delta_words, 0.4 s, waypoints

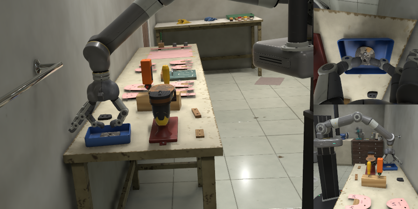R -215 463 1364, 0 100 1, -100 0 2, 20, tips 0 -23 158, 30 121 160, 0 20 160, -30 125 157. Base. Camera 518, -2 28 96, 100 8 0

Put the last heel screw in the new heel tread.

R down 33 near 1 tipaway 0 close 1t500500500i500504496m500500500r500500500 B500500500
